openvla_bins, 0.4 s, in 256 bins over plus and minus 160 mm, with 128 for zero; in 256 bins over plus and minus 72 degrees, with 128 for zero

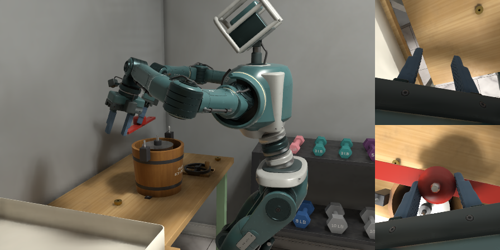R -196 -24 1618, -36 92 16, -12 -22 97, 53. L -227 18 1258, -34 92 22, 76 13 63, 47. Base. Camera 634, -1 -97 -23

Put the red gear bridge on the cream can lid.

187 131 90 128 131 128 101 128 128 128 128 128 128 110 128 128 128
